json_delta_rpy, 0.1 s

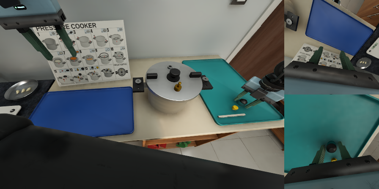R 515 -434 21, 1 -1 -100, -71 -71 0, 42. L 397 297 271, 0 0 -100, -46 89 0, 56. Base. Camera 178 13 423, 59 11 -80, 18 -98 0

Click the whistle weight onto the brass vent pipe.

{"right": {"grip": 0.03}}
